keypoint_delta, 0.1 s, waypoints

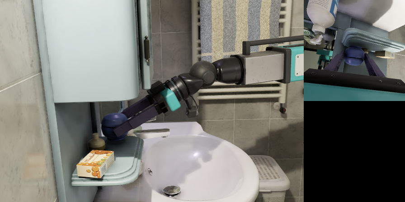R -103 274 806, -87 44 -20, 22 0 -98, 73. Camera 1336, -1 25 97, 100 4 0

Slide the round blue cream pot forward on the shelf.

R522504498501500494499500506
